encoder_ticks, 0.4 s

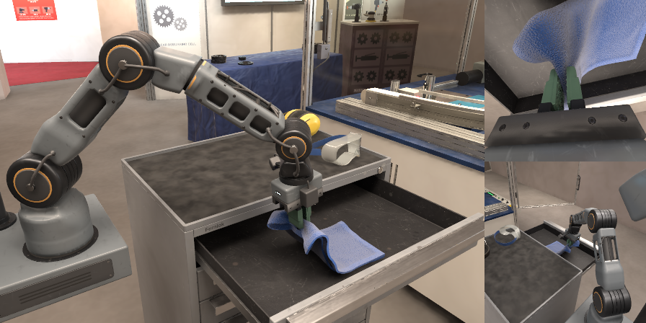R joints 35 36 88 6 50 -129, 503 -293 985, 13 0 -99, 99 0 13, 9. Torso joints 532. Camera -2 -878 1452, 48 78 -40, 85 -53 -2
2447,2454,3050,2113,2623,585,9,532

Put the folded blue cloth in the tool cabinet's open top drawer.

2447,2519,3067,1990,2678,659,4,532
